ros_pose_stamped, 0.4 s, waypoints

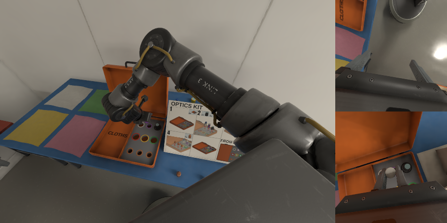R 575 -118 128, 43 -39 -82, -67 -74 0, 24. L 361 340 345, 0 0 -100, -87 50 0, 110. Base. Head -26 49. Camera 121 -34 681, 59 -29 -75, -43 -90 0
right_pose: {position: {x: 0.5750, y: -0.1179, z: 0.1282}, orientation: {x: 0.889, y: -0.343, z: 0.283, w: 0.109}}
right_gripper: {position: 0.0240}
left_pose: {position: {x: 0.3610, y: 0.3396, z: 0.3450}, orientation: {x: 0.500, y: -0.866, z: 0.002, w: 0.001}}
left_gripper: {position: 0.1100}
base: {forward: 0.0000, left: 0.0000, turn_left: 0.000}
head: {pan: -0.450, tilt: 0.851}

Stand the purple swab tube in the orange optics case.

right_pose: {position: {x: 0.5816, y: -0.1271, z: 0.0818}, orientation: {x: 0.889, y: -0.342, z: 0.284, w: 0.107}}
right_gripper: {position: 0.0201}
left_pose: {position: {x: 0.3606, y: 0.3398, z: 0.3450}, orientation: {x: 0.500, y: -0.866, z: 0.002, w: 0.001}}
